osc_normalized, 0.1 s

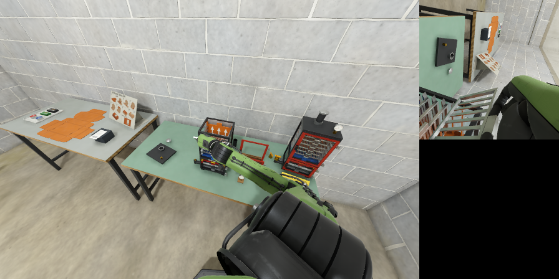R 533 -431 1144, 49 -77 -42, 84 54 -1, 14, tips 18 27 107, 17 67 108, 7 45 63, -10 38 58. Base. Head -42 42. Camera 113 -57 1644, 55 -50 -67, -67 -74 0

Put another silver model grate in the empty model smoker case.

[0.000, 0.000, 0.000, 0.000, 0.000, 0.000, 1.00, 0.000, 0.000, 0.000, 0.000, 0.000, 0.000, 0.000, 0.000, 0.000, 0.000, 0.000, 0.000, 0.000, 0.000, 0.000, 0.000, 0.000]
